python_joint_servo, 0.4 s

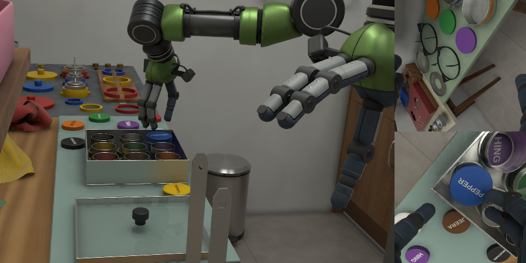R joints 20 0 88 -37 -102 -71, 392 -398 98, 1 1 -100, 66 75 2, 58, tips 0 -38 145, 12 37 147, -12 36 147. L joints 26 -23 138 0 -111 0, 369 360 286, 62 31 -72, -65 -31 -69, 126, tips 0 75 145, 12 -74 147, -12 -74 147. Torso joints 826. Base. Camera 595 814 457, -23 -93 -30, -97 22 7
right.servo_j([0.341, -0.007, 1.540, -0.642, -1.772, -1.244])
right.gripper.move(0.058)
right.move_thumb(0.000, -0.038, 0.145)
right.move_index(0.012, 0.037, 0.147)
right.move_middle(-0.012, 0.036, 0.147)
left.servo_j([0.446, -0.401, 2.401, -0.005, -1.929, 0.003])
left.gripper.move(0.126)
left.move_thumb(0.000, 0.075, 0.145)
left.move_index(0.012, -0.074, 0.147)
left.move_middle(-0.012, -0.074, 0.147)
torso.move(0.826)
base.move(0.000, 0.000, 0.000)

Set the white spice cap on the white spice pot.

right.servo_j([0.518, -0.017, 1.540, -0.683, -1.435, -1.650])
right.move_thumb(0.000, -0.038, 0.146)
right.move_middle(-0.012, 0.037, 0.147)
